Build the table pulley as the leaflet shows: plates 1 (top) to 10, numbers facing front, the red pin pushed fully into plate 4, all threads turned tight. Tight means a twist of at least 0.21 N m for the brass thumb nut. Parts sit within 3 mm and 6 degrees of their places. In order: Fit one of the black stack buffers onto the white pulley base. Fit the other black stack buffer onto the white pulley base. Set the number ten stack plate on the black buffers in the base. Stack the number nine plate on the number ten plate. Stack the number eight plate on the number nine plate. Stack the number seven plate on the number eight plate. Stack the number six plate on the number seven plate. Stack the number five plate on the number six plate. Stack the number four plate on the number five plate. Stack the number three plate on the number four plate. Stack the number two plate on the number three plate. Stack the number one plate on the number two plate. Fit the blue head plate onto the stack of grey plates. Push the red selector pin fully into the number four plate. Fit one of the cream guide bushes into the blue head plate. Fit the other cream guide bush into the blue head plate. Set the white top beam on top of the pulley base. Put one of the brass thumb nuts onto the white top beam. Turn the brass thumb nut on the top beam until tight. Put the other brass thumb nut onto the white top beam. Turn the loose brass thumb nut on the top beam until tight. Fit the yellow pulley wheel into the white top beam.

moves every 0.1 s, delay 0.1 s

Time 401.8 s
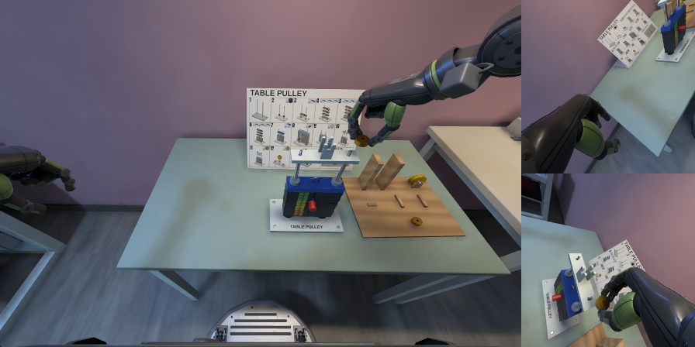C548 R556565335500600500434500575019t515527624i524563625m507560625r490543556l479542551e627542270 L402576305500600500458500409024t515480625i515426625m506457574r490460566l479461560e374532211 E500549

hold
R496500498499500501500
R492500496498500503500
R490502495498500504500
R491504495498500503500
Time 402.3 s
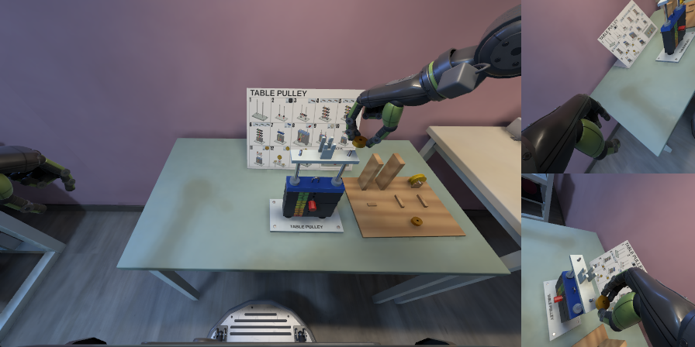C548 R555566334498600499434499575019t515527624i524563625m507560625r490543556l479542551e627542271 L402576305500600500458500409024t515480625i515426625m506457574r490460566l479461560e374532211 E500549

R495506496
R498507499t502512498i499493498m499497499
R500505500t502509498i499494498m499498499
R501503500
